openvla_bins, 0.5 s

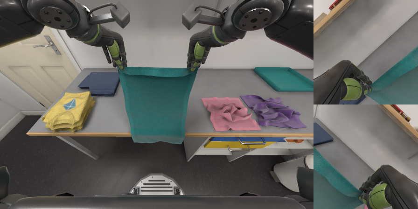R 126 -140 379, -3 55 83, -16 -83 54, 1, tips 15 35 124, 22 50 126, 5 50 126, -13 47 122, -27 49 110. L -127 -142 378, 3 55 83, -16 83 -54, 0, tips 15 -44 125, 22 -56 127, 1 -52 127, -13 -47 121, -28 -49 109. Base. Head 0 49. Camera 1345, 0 -66 -75

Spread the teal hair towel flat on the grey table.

128 122 194 119 132 130 0 128 128 128 128 128 128 128 128 128 128 128 128 128 128 128 128 122 194 121 125 125 0 128 128 128 128 128 128 128 128 128 128 128 128 128 128 128 128 128 128 128 128
